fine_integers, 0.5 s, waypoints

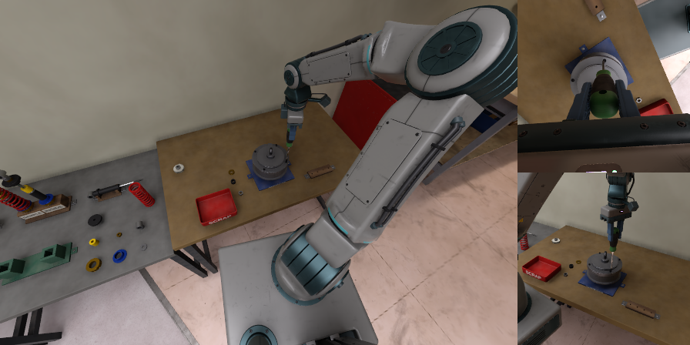R 487 -98 275, 0 -4 -100, -95 30 -1, 31. Base. Head -12 55. Camera -8 135 796, 55 -12 -82, -22 -98 0
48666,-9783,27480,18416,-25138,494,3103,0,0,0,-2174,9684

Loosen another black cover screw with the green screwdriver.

48698,-9913,27078,29648,-10328,505,2144,-4,1,-1,-2163,9684
